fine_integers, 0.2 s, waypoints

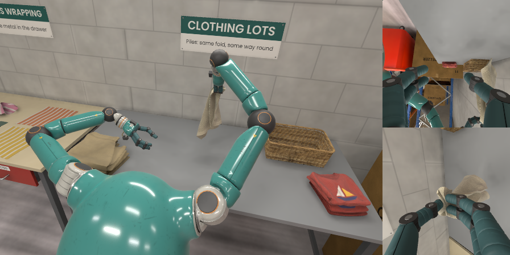R 658 -170 432, 66 0 -75, -75 0 -66, 2, tips 0 -13 146, 12 6 144, -12 7 145. L 454 112 199, 0 -88 -47, 100 0 0, 65, tips 0 42 146, 12 -41 147, -12 -41 146. Base. Camera -377 -259 828, 84 18 -52, 23 -97 4
65791,-17016,43236,-18062,18020,-6829,243,0,-1299,14610,1151,631,14431,-1152,677,14538,45383,11221,19857,15618,15656,-9368,6535,0,4182,14566,1151,-4074,14666,-1152,-4051,14630,0,0,0

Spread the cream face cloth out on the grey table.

65787,-17018,43251,-18036,18030,-6831,0,0,1435,13076,1152,-908,13648,-1152,-1229,13605,45380,11222,19859,15618,15656,-9367,6606,0,4248,14554,1151,-4135,14650,-1151,-4059,14616,-5,6,0
